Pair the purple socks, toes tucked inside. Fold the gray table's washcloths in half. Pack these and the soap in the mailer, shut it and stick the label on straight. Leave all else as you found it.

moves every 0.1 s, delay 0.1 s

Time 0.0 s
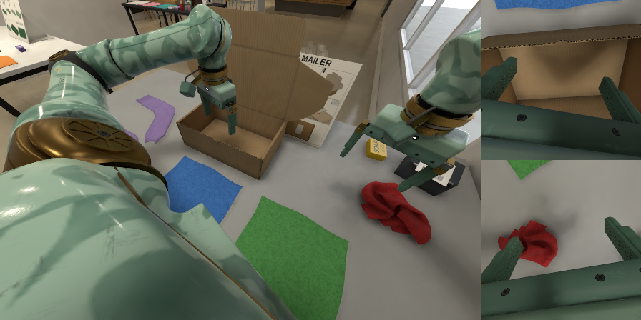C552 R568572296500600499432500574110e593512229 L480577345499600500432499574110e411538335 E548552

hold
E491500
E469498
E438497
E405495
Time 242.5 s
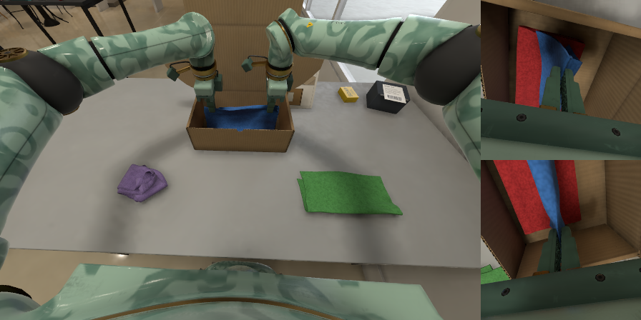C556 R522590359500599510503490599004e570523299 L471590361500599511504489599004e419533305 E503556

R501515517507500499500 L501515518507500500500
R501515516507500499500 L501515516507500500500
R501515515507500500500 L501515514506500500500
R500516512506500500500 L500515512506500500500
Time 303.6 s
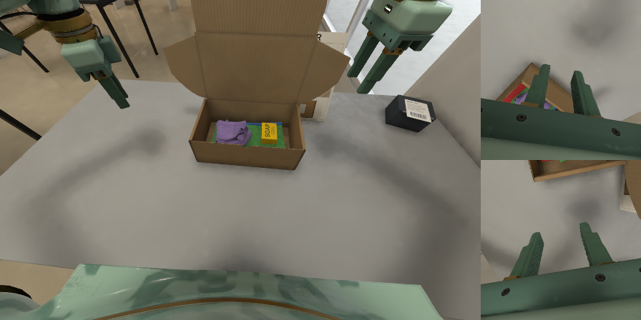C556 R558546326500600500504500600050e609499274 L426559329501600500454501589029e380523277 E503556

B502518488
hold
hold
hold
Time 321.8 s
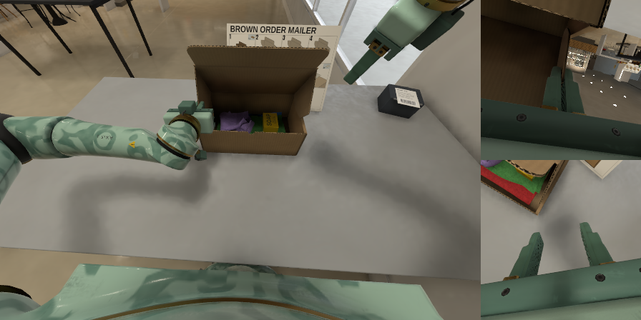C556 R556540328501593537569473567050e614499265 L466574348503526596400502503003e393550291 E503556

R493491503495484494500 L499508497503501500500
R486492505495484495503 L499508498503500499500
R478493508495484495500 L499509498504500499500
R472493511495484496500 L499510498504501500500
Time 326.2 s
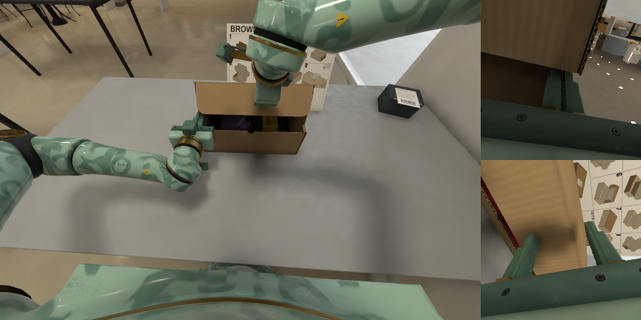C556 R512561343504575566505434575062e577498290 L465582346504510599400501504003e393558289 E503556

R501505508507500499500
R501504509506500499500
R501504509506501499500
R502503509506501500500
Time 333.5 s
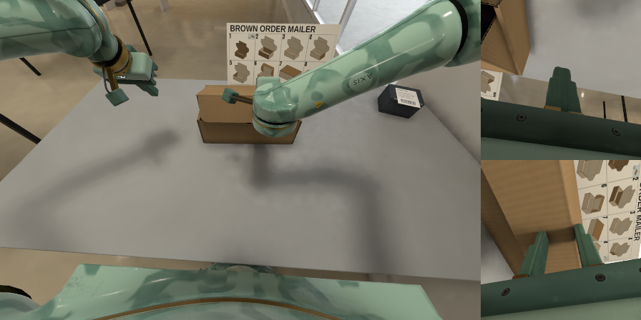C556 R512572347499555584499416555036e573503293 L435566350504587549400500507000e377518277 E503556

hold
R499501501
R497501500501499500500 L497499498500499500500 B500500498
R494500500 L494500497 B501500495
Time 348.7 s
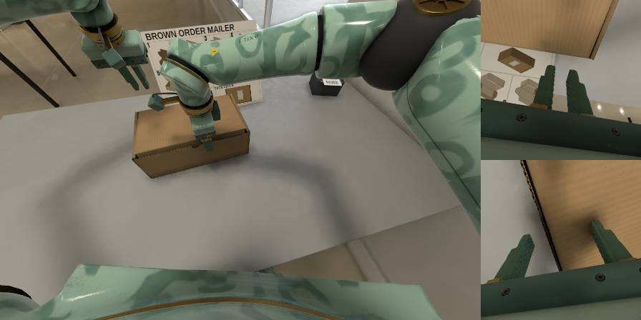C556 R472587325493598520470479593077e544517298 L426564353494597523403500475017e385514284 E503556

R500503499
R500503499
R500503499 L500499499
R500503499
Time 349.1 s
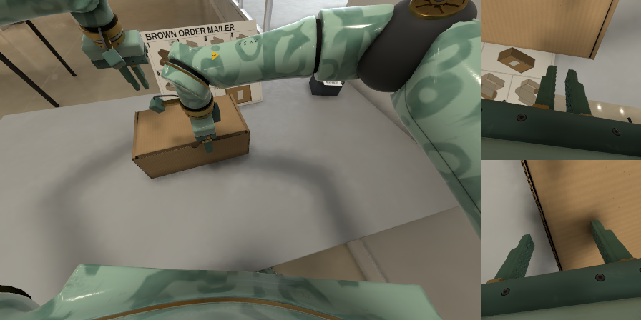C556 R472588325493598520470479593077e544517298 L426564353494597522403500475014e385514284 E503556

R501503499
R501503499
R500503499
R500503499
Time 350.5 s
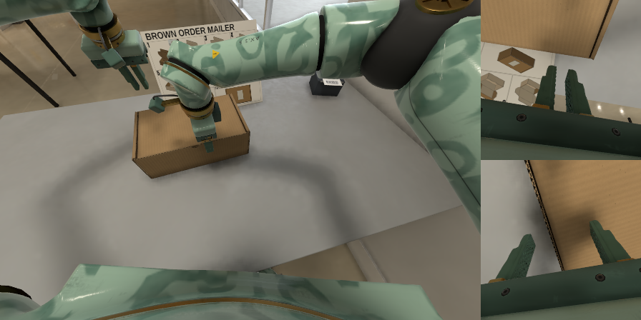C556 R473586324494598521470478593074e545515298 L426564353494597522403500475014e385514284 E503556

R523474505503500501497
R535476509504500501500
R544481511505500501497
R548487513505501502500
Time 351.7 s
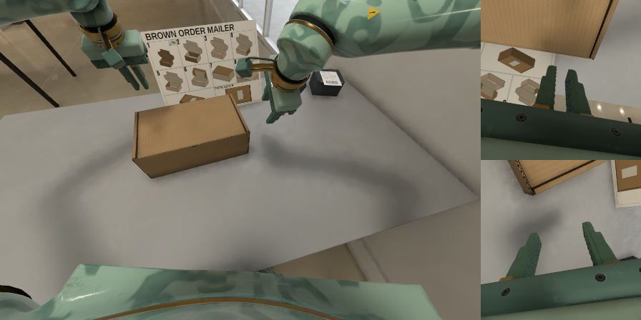C556 R517571336489591540484459590056e589507289 L426564353494597522403500475014e384514284 E503556

R500499499500500500497
hold
R500500499500500500497
R500500499
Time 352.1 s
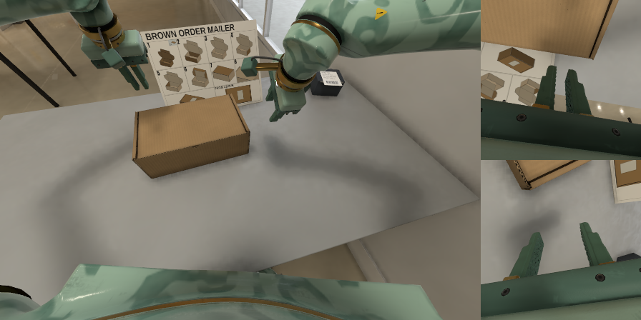C556 R518571336489591540485458590050e590507289 L426564353494597522403500475014e385514284 E503556

R500500499500500500497
hold
R500499500500500500497 B500499503
B500495514
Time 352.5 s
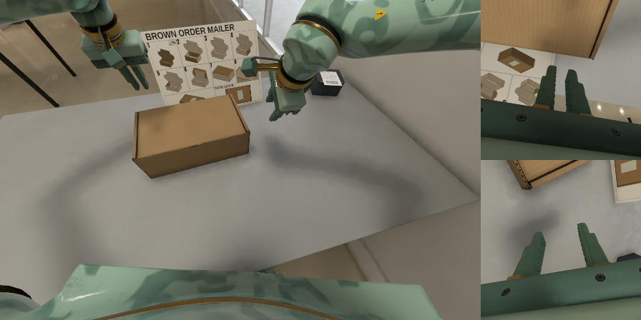C556 R518571336489591540485458590044e590507289 L426564353494597522403500475014e385514284 E503556

R500499499500500500497 B499490530
B498485545
R500499499501500500497 B498481556
B499479562
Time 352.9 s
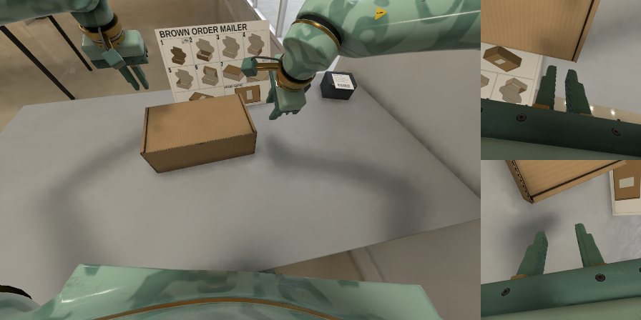C556 R518571336489591540485459590038e590507288 L426564353494597522403500475014e385514284 E503556

B499479560
B498481553
B498486540
B499492524
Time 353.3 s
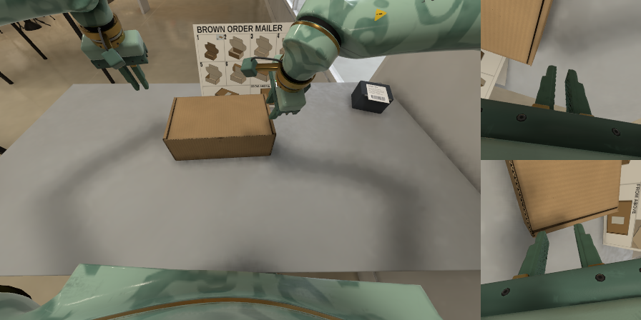C556 R518571336489591541485458590035e590507288 L426564353494597522403500475014e385514283 E503556

hold
hold
hold
hold
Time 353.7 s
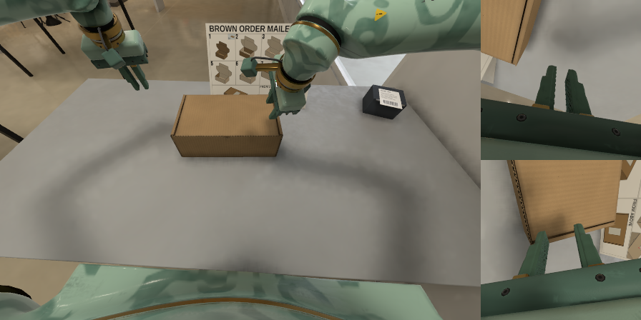C556 R518571336489591541485458590035e590507288 L426564353494597522403500475014e385514283 E503556

hold
R499501499499498501500
R496504499498496504500
R493506498496493507500e509509499
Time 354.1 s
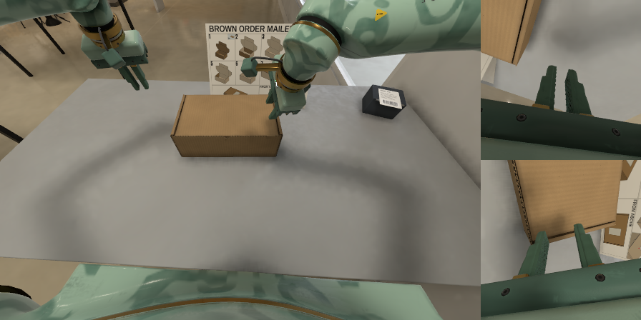C556 R518571336488591540484458590035e591507289 L426564353494597522403500475014e385514284 E503556

R491507498496490510500e511511498
R489508499496488514500e515516497
R488506501497486518500e519520495
R489502505500487521500e520524494
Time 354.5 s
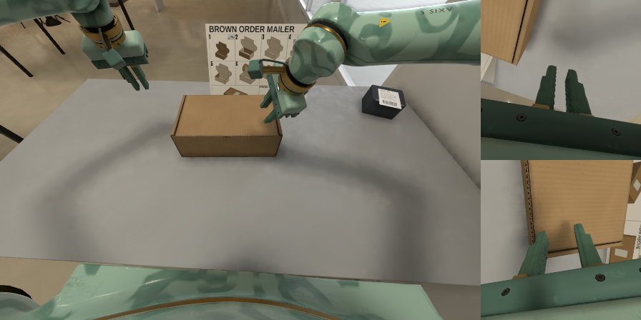C556 R514574335470590532478461589035e595512288 L426564353494597523403500475014e385514284 E503556

R491496510504489524500e521526492
R497492517508492527500e524528488
R507488526512497528500e526529484
R521485535517504527500e526529481
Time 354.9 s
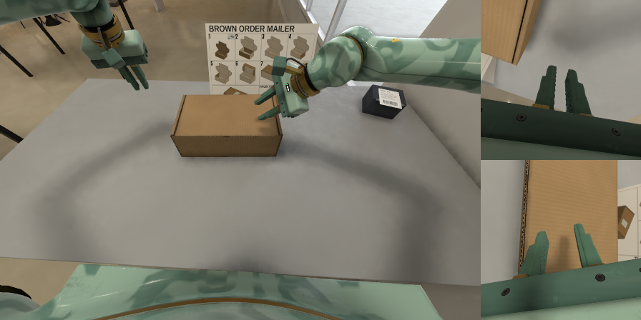C556 R510574340436571528479449583035e605523284 L426564353494597523403500475014e385514284 E503556

R538486543521512524500e526529478
R557489548523519519500e525527475
R576495549524526512500e523525473
R593502544523532505500e521522472
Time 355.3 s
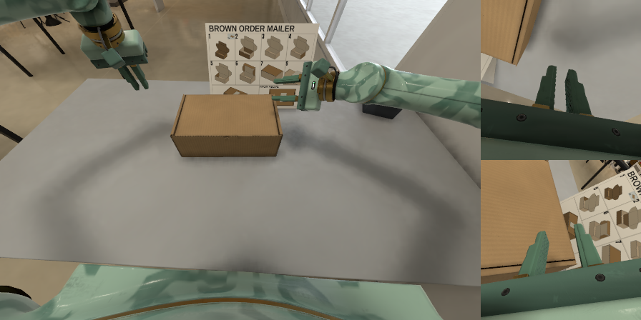C556 R525568358423534555513425565035e615535275 L426564353494597522403500475014e385514284 E503556

R606510534520536498500e519518471
R615517523515538492500e517514471
R617521510510538487500e515511473
R613523497506536484500e513508474
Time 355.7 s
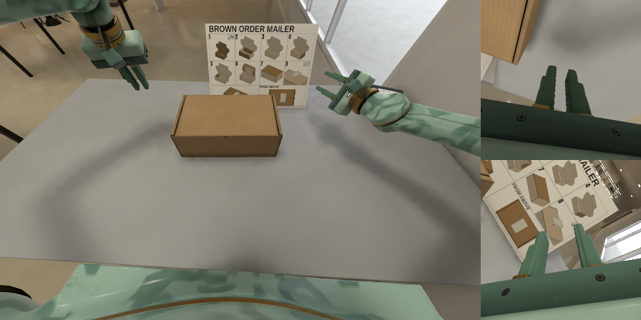C556 R570573374462513592534410527035e624543263 L426564353494597523403500475014e385514284 E503556

R605523486501533482500e510506478
R592520478498530483500e508503480
R577517475496525485500e507502482
R561513477496520487500
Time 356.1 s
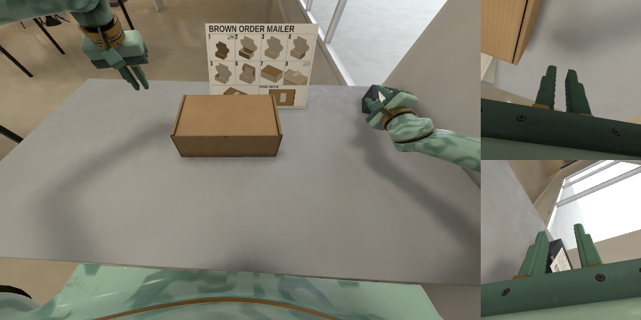C556 R615582370513512598518402510035e629546253 L426564353494597523403500475014e384514284 E503556

R543509481496515490500
R525505487497509494500
R510502494
hold
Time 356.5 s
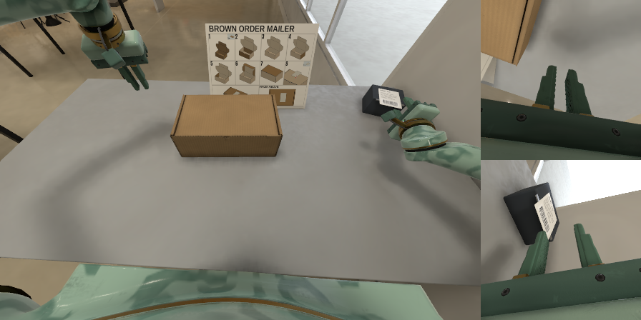C556 R635587361536514592505401513035e630546248 L426564353494597522403500475014e385514284 E503556

R500500500500501500500
hold
R500499499500500500497
R500500500500500500497
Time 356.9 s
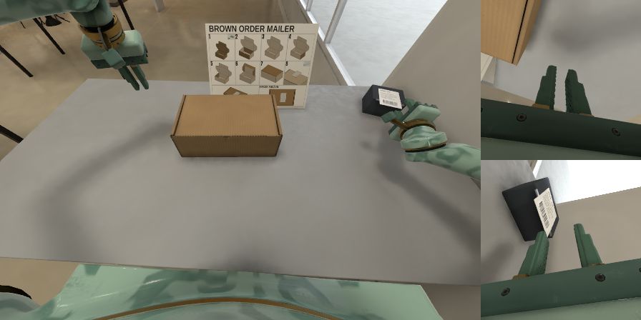C556 R636587361538514592505401513035e630546248 L426564353494597522403500475014e385514284 E503556

R500502502
R500504503
R501505502501500500500
R501504502
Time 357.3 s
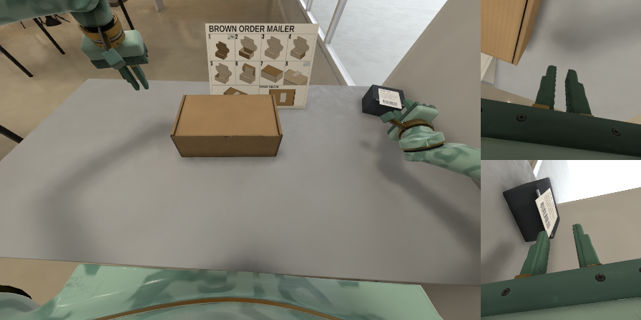C556 R636588362538514592505401513032e630547249 L426564353494597522403500475014e385514284 E503556

R501504502
R501504502
R501504503
R501503503501500499500
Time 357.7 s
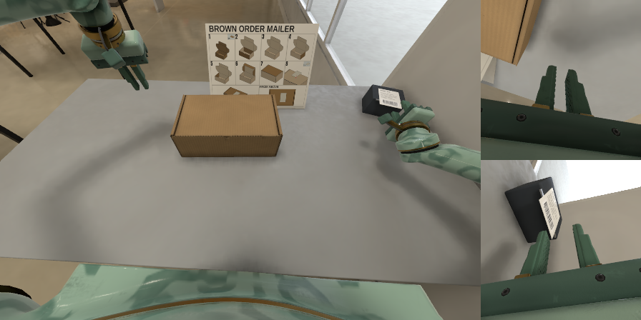C556 R636590363537513592505401512032e629548250 L426564353494597522403500475014e385514284 E503556

R501503503
R501503503
R501503503
R501504503500501500500
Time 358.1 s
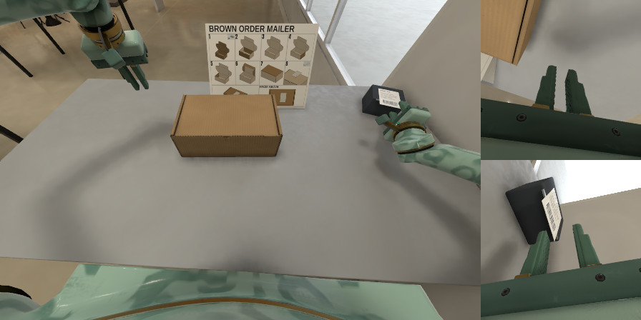C556 R637592365538512592504401511032e628549252 L426564353494597522403500475014e385514284 E503556

R502504503501501500500
R501503503
R501503503500500500497
R502502503
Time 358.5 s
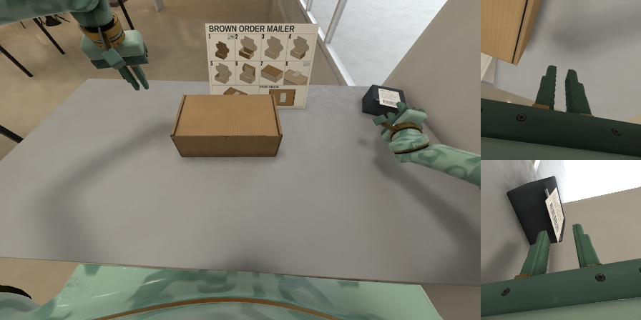C556 R637594366538511592504401510032e627551254 L426564353494597522403500475014e385514284 E503556

R502502504
R502502504
R501502504501500500500
R502501504
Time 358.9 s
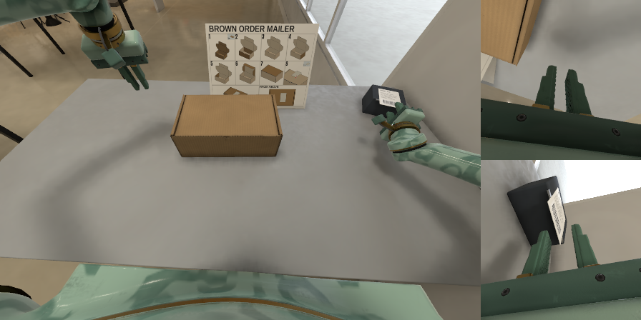C556 R638595368538511592504401511029e626552256 L426564353494597522403500475014e385514284 E503556

R502501504
R502502504
R501502504
R502501504
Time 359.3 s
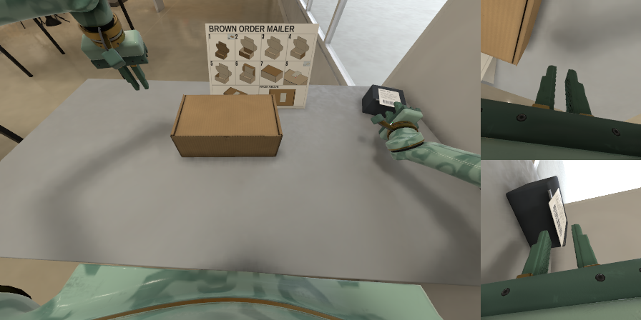C556 R639596371538511592504401510029e624553258 L426564353494597522403500475014e385514284 E503556

R502501504
R502500504
R502500504
R502501504
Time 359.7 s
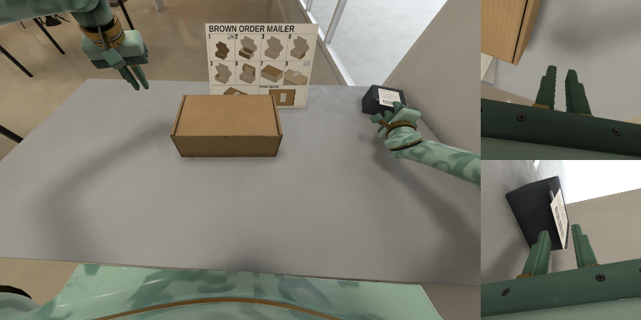C556 R640597373538511592504401510029e623554260 L426564353494597522403500475014e385514284 E503556

R502501505
R502500504
hold
hold
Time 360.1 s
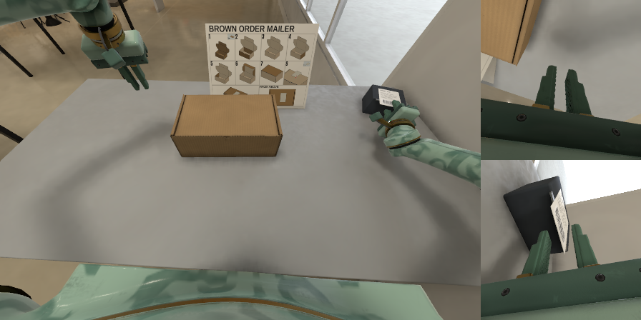C556 R641597375538511592504401510029e622555262 L426564353494597522403500475014e385514284 E503556

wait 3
R500500500
hold
hold
R499499500
hold
R500499500500500500496
R501500501
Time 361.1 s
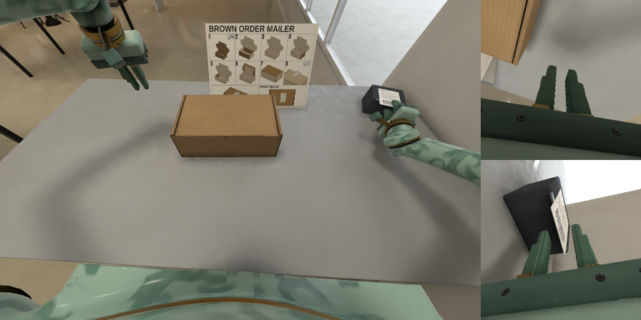C556 R641597375538511592504401510029e622555262 L426564353494597522403500475014e385514284 E503556

R502500503
R502500505500500500497
R502500505
R502500504
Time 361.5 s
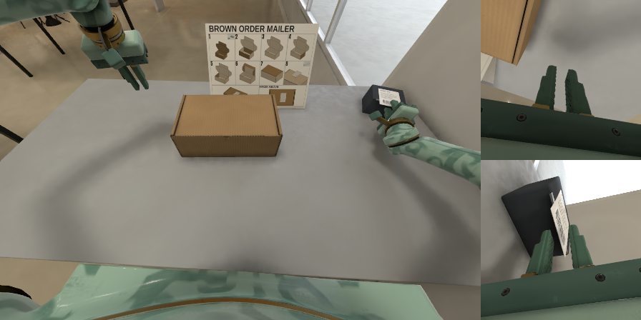C556 R641598377538511592504401510022e621555263 L426564353494597522403500475014e385514284 E503556

R502500504
R502500504
R502500504
R502500504500500500497
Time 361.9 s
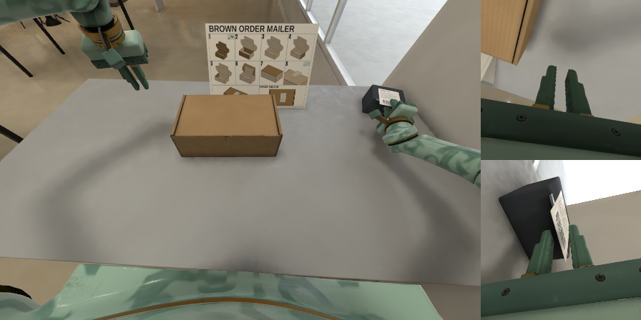C556 R642598379538511592504401510022e619556265 L426564353494597522403500475014e385514284 E503556

R502500503
hold
hold
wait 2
R500499500500500499494
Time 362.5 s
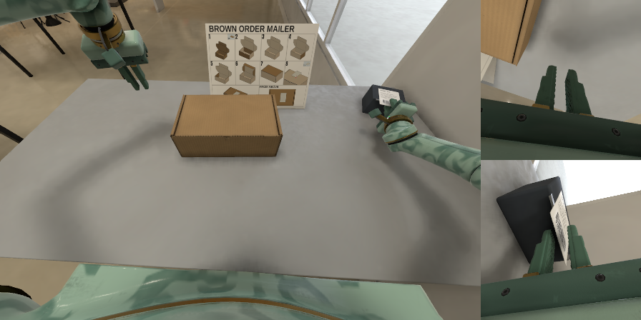C556 R643598380538511592504401510019e618557267 L426564353494597522403500475014e385514284 E503556

hold
R500500499500500500495
R500500499
R500499499500500500497
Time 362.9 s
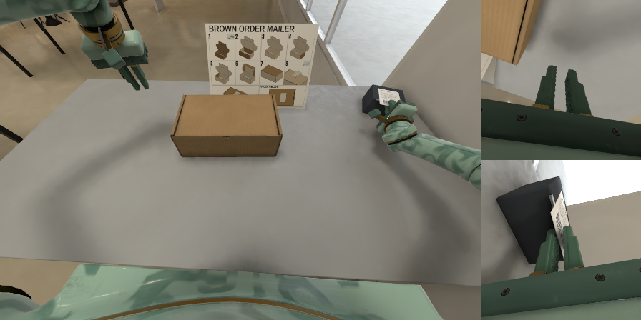C556 R643598380538510592504401510009e618557267 L426564353494597522403500475014e385514284 E503556

hold
R500500500500500500497
hold
hold
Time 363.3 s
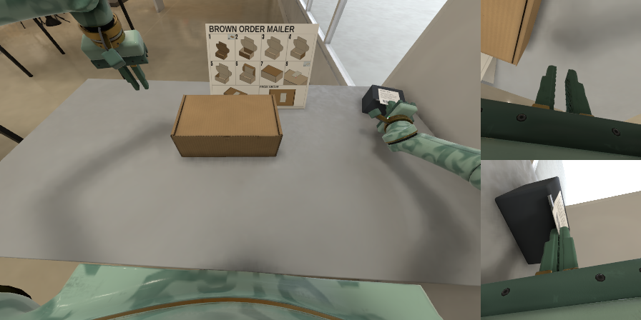C556 R643598380538510592503400509000e618557267 L426564353494597523403500475014e385514284 E503556

R500501499
R499499499
R499496499
R499494498
R499492497
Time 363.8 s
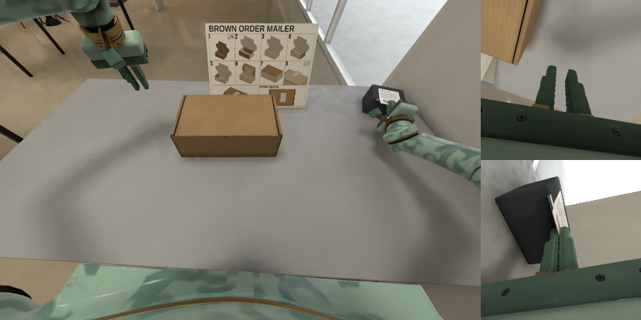C556 R643598380538511592504401510000e618556266 L426564353494597522403500475014e384514283 E503556

R498494496
R499494497500500501500
R500494498
R499494498
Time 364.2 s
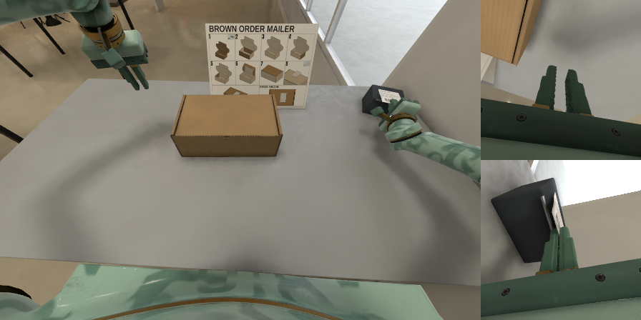C556 R643595379538511592504401510000e620555265 L426564353494597522403500475014e385514284 E503556

R498494497
R499495496
R499495496
R499495497
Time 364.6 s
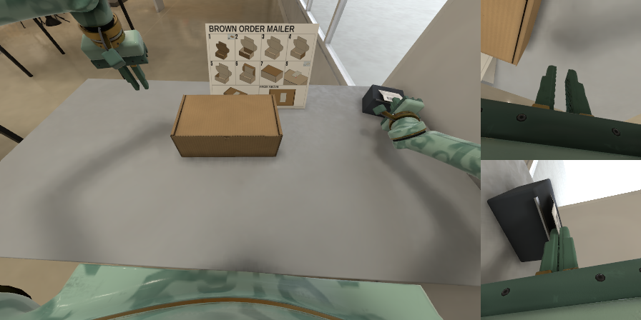C556 R642593378538511592504401510000e621553263 L426564353494597522403500475014e385514284 E503556

R499495497
R499495496
R498495496
R498495496
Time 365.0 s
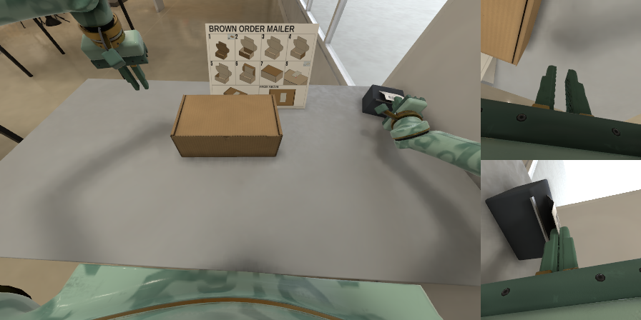C556 R642591377538511592504401510000e623552261 L426564353494597522403500475014e385514284 E503556

R498495496
R498495496
R499496496
hold
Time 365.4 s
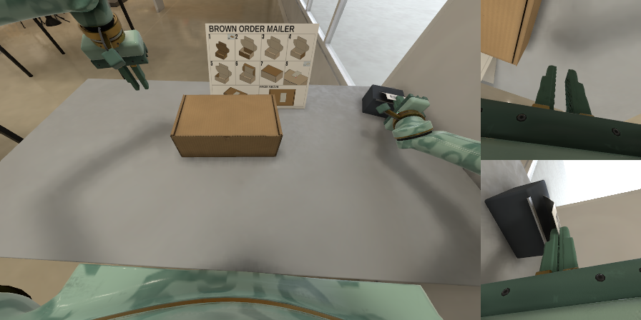C556 R641589375538511592505401510000e624551260 L426564353494597522403500475014e385514284 E503556

hold
R495491494501499499500
R489481489501498499500
R487476487500498500500
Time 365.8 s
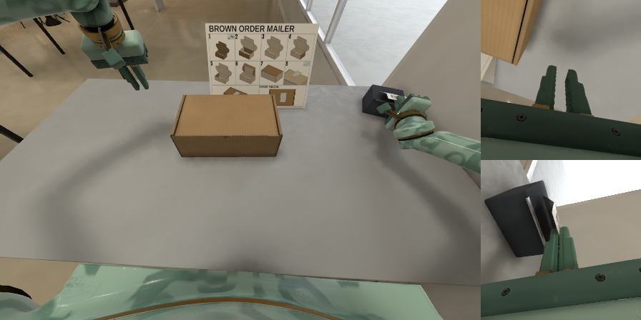C556 R640588373538511592504401510000e625550258 L426564353494597522403500475014e385514283 E503556

R485476486500497500500
R482476486501497500500
R479477485501497500500
R476480486500497500500
